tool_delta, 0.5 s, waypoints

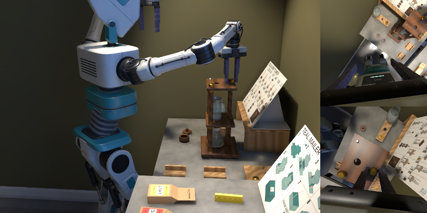R 339 445 1581, 0 100 0, 97 0 24, 39. L -64 205 1772, 0 100 0, 61 0 -79, 128. Base. Camera 1555, -1 34 94, 100 3 0

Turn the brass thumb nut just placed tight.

R500500500499500370500 L500500500500500500500 B500500500
